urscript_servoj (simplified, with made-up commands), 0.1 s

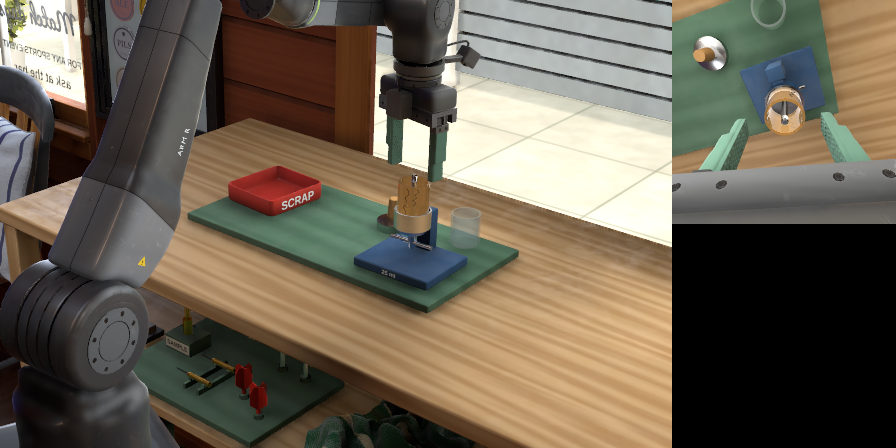R joints -26 40 61 0 79 -164, 611 199 176, 0 0 -100, 17 -98 0, 74. Torso joints 437. Base. Camera -195 -1047 754, 44 80 -41, 88 -47 1
servoj([-0.4583, 0.6952, 1.0731, -0.0024, 1.3721, -2.8565])
rq_move(83)
set_torso([0.437])
set_base([0.000, 0.000, 0.0000])

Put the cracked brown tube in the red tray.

servoj([-0.4575, 0.7123, 1.1056, -0.0026, 1.3228, -2.8571])
